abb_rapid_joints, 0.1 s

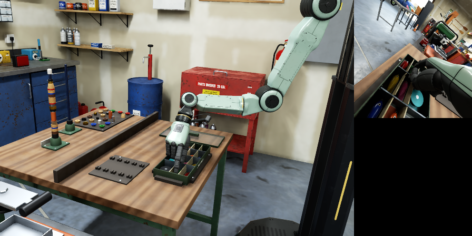R joints -12 15 76 38 -77 -72, 557 237 23, 1 5 -100, 17 98 5, 0, tips 42 93 113, 37 132 145, 7 48 77, -14 45 71. Torso joints 703. Base. Camera 396 1270 562, 16 -93 -32, -98 -19 5
MoveAbsJ [-11.9,15.0,76.4,37.8,-77.1,-72.0], vmax, fine, tool0;
g_MoveTo 0.0;
Set_thumb [41.8,92.8,113.2];
Set_index [36.6,131.6,144.7];
Set_middle [7.1,48.0,77.4];
Set_ring [-13.5,45.3,70.8];
Set_torso [702.8];
Set_base [0.0,0.0,0.0];

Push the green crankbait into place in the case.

MoveAbsJ [-12.1,15.2,76.0,37.6,-77.1,-72.2], vmax, fine, tool0;
Set_thumb [41.7,93.1,113.5];
Set_index [36.0,128.0,146.3];
Set_middle [7.1,48.0,77.3];
Set_ring [-13.5,45.2,70.8];
